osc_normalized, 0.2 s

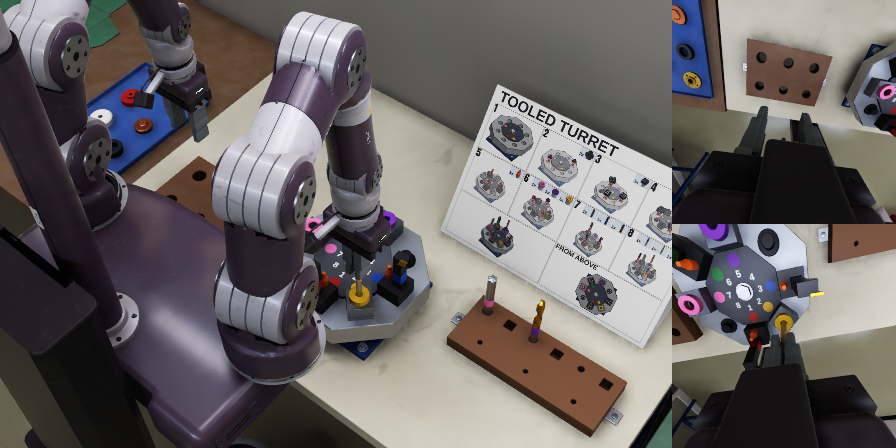R 308 -119 204, -1 -1 -100, 0 -100 1, 9. L 331 273 258, 0 0 -100, 1 -100 0, 45. Base. Camera -343 -682 1362, 46 43 -77, 64 -76 -4

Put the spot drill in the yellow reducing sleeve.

[0.001, 0.001, -0.026, 0.000, 0.000, 0.000, 0.99, 0.000, 0.000, 0.000, 0.000, 0.000, 0.000, 0.05, 0.000, 0.000, 0.000]
